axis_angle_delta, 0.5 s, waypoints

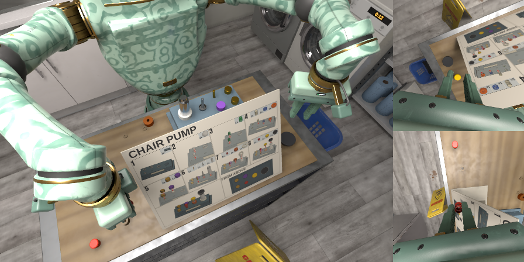R 608 -236 266, 1 0 -100, -99 -14 -1, 16. L 571 233 255, 0 -1 -100, -55 -84 1, 24. Base. Camera 754 -124 729, -45 17 -87, 40 92 -3

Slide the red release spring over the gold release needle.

right position: -6.1 7.6 7.3; rotation: 0.01 0.02 1.00 13.7; gripper: 1.3
left position: 0.0 -0.1 0.0; rotation: 0.64 -0.76 0.10 0.5
base: 0.0 0.0 0.0
